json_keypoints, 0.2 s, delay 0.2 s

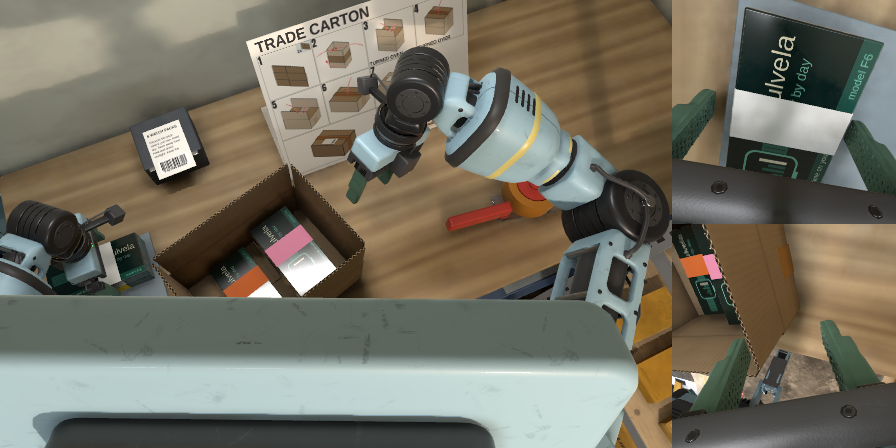R 469 -245 245, -10 30 -95, 30 -90 -32, 60. L 582 236 55, 0 0 -100, -100 -2 0, 108. Base. Camera 181 -77 967, 32 -12 -94, -38 -93 -1
{"right": {"points": [481.1, -281.0, 358.7, 456.8, -208.8, 257.8, 480.4, -280.6, 232.3]}, "left": {"points": [582.1, 236.5, 174.9, 517.9, 234.9, 54.9, 646.4, 237.5, 54.9]}, "base": [0.0, 0.0, 0.000]}

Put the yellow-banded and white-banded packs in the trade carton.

{"right": {"points": [480.8, -281.1, 359.2, 456.5, -208.8, 258.3, 480.1, -280.6, 232.7]}, "left": {"points": [581.9, 237.0, 145.0, 539.1, 235.7, 24.8, 625.5, 237.5, 25.1]}, "base": [0.0, -0.1, 0.000]}
